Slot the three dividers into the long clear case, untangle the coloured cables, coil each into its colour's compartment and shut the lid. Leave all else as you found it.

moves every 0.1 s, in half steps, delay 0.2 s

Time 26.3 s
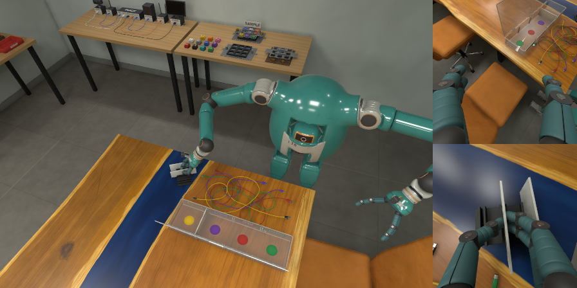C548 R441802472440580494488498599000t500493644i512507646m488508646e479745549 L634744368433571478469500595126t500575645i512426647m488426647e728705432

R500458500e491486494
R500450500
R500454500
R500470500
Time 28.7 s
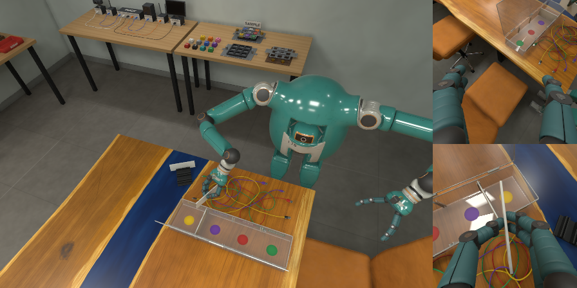C548 R479779415451579463431490571000t500493644i512507646m488508646e475744503 L634744368433571478469500595126t500575645i512426647m488426647e728705432

R560498413501470501500
R557500416500472500500
R553512423500474500500
R546524436500476500500
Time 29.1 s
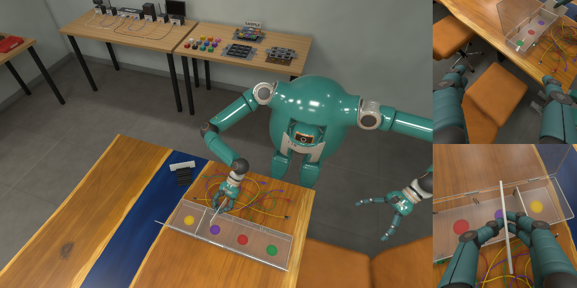C548 R492779395459579454417489554000t500493644i512507646m488508646e481745487 L634744368433571478469500595126t500575645i512426647m488426647e728705432

R529532461500486500500
R511534486e515520496
R501524499
hold
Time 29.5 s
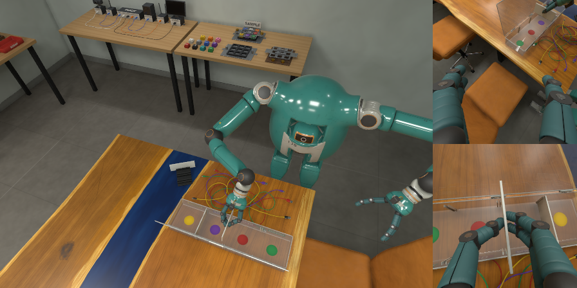C548 R499786385464579451411488545000t500493644i512507646m488508646e486747480 L634745368433571478469500595126t500575645i512426647m488426647e728705432

hold
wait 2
R500502497496498499500
R501506496490498499500
R501508499487498499500
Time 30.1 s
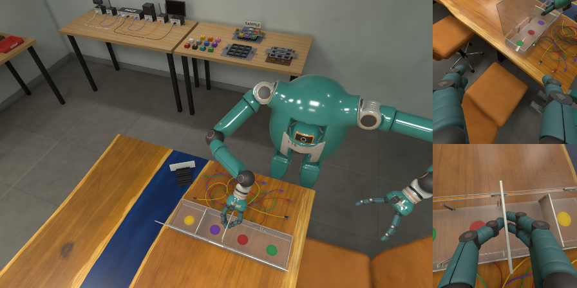C548 R499787385465579450411489545000t500493644i512507646m488508646e486748481 L634744368433571478469500595126t500575645i512426647m488426647e728705432

R500510500492498500500
R500510500496500501500
R501510501
R501508501
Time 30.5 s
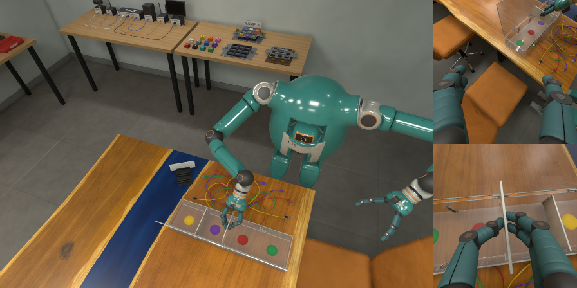C548 R499788385466575444410492544000t500493644i512507646m488508646e486750484 L634744368433571478469500595126t500575645i512426647m488426647e728705432

R501504504
R503504506
R500506503501500499500
R500508500504500499500
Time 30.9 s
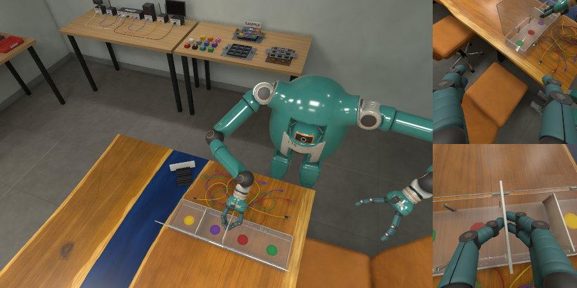C548 R499790386465575444411492544000t500493644i512507646m488508646e486751485 L634744368433571478469500595126t500575645i512426647m488426647e728705432

R500506497506500497500
R500506494508500497500
R499508496508500497500
R500510497
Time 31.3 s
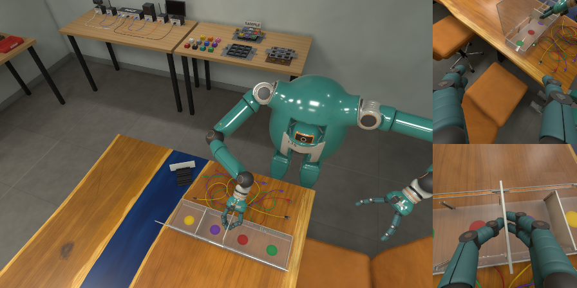C548 R499792385467577446411492544000t500493644i512507646m488508646e487751483 L634744368433571478469500595126t500575645i512426647m488426647e728705432

R499512499
R500512500
R500512500
R500512500
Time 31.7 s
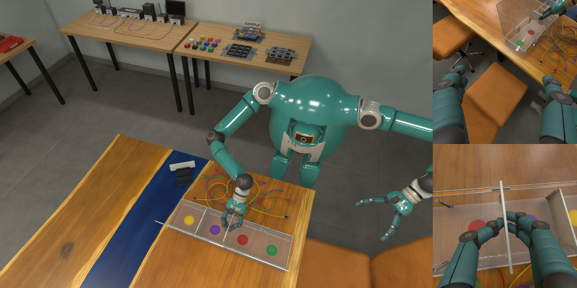C548 R499794385467579449410491544000t500493644i512507646m488508646e487751483 L634744368433571478469500595126t500575645i512426647m488426647e728705432

R499512499
R499512499
R500510500
R500510500
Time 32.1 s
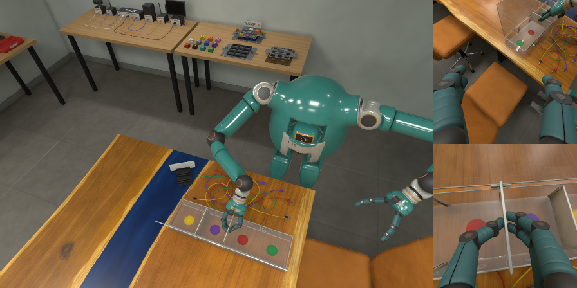C548 R499797385467579449410491544000t500493644i512507646m488508646e488752483 L634744368433571478469500595126t500575645i512426647m488426647e728705432

R500512500
R500512500
R500510500
R500510500
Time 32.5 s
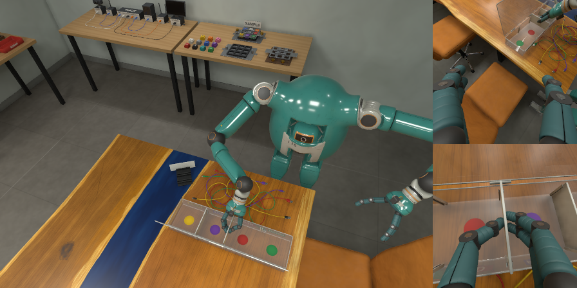C548 R499799385467579449410491544000t500493644i512507646m488508646e488753483 L634744368433571478469500595126t500575645i512426647m488426647e728705432

R500512500
R500512500
R500512500
R500510500
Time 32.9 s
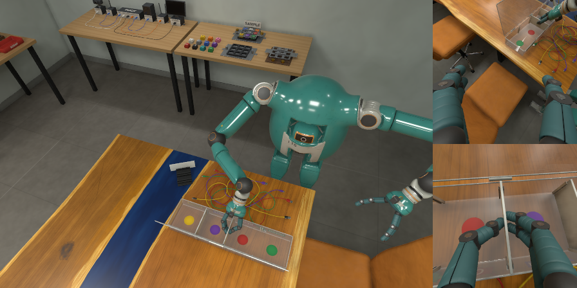C548 R499801385467579449410491544000t500493644i512507646m488508646e489754483 L634744368433571478469500595126t500575645i512426647m488426647e728705432

R500510500
R500508500
R500500500
Rt500526484i500476486m500476487
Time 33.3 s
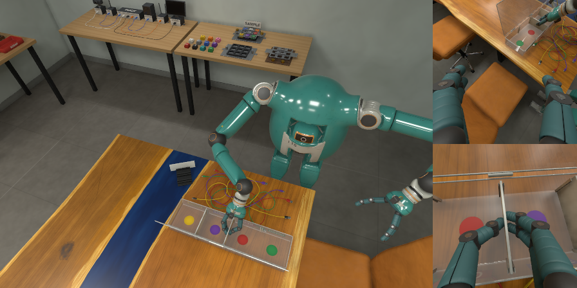C548 R499803385467579448410491544000t500493644i512507646m488508646e489755484 L634744368433571478469500595126t500575645i512426647m488426647e728705432

hold
hold
hold
hold
Rt500523487i500479489m500480490
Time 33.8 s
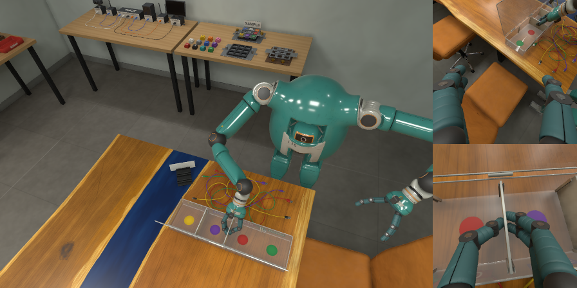C548 R499803385467579449410491544000t500492645i512508646m488508646e489754484 L634744368433571478469500595126t500575645i512426647m488426647e728705432

Rt500510495i500491496m500491496
Rt500499500i500501500m500501500
Rt500498500i500502500m500502500
Rt500497500i500503500m500503500
Rt500497500i500503500m500503500
Rt500490500i500509500m500509500
Rm500508500
hold
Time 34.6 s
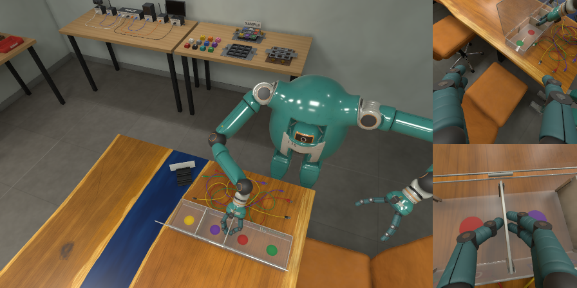C548 R499803385467579449410491544006t500488645i512511646m488512647e489755484 L634745368433571478469500595126t500575645i512426647m488426647e728705432

hold
hold
hold
R500498500
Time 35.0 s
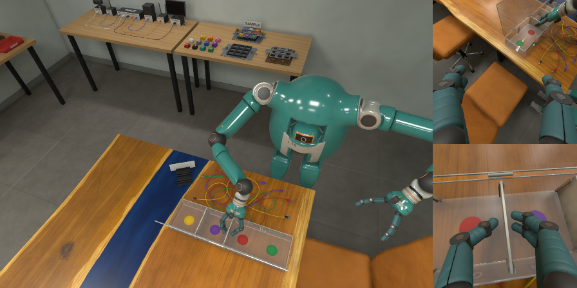C548 R499803385467579449410491544022t500480645i512519647m488519647e489754484 L634744368433571478469500595126t500575645i512426647m488426647e728705432

R500480500
R497454500
R499426501500506500500
R499406504499516499500
R483416526497524500500t500500501
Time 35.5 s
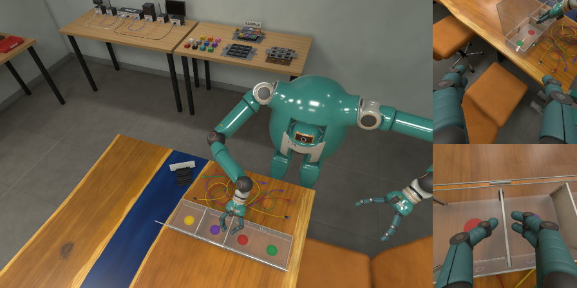C548 R499794385466579449411491545022t500480645i512519647m488519647e487751482 L634744368433571478469500595126t500575645i512426647m488426647e728705432

R465442556497526500500
R452472579497526500500
R445490586497524500500
R443500587499522501500e470500574
